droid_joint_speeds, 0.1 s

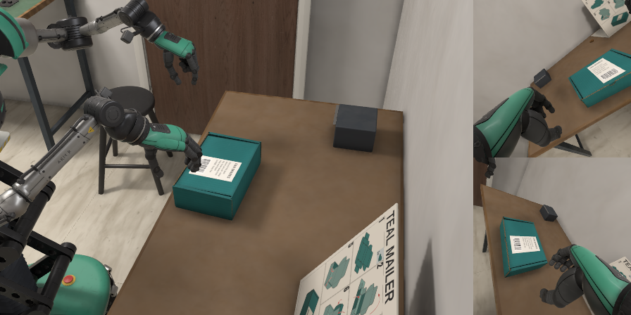R joints 80 45 -58 103 64 -72 23, 575 -107 190, 7 4 -100, 86 50 8, 50, tips 15 14 124, 21 79 125, 4 80 125, -13 80 121, -27 82 109. L joints 49 60 -24 117 57 -77 27, 544 264 187, 14 -3 -99, -97 18 -14, 17, tips 15 -25 124, 15 -69 126, 7 -44 74, -10 -40 66, -21 -39 59. Torso joints 227. Base. Camera 777 -900 861, -7 78 -63, 100 7 -2

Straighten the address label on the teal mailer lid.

[-0.22, 0.59, 0.20, 0.37, -0.05, 0.06, 0.27, 0.47, 0.000, 0.000, 0.000, 0.000, 0.000, 0.000, 0.000, 0.000, 0.000, 0.000, 0.000, 0.000, 0.000, 0.000, 0.000, 0.00, 0.00, 0.00, 0.00, 0.00, 0.00, 0.00, 0.83, 0.000, 0.000, 0.000, 0.000, 0.000, 0.000, 0.000, 0.000, 0.000, 0.000, 0.000, 0.000, 0.000, 0.000, 0.000, 0.000, 0.000, 0.000, 0.00]
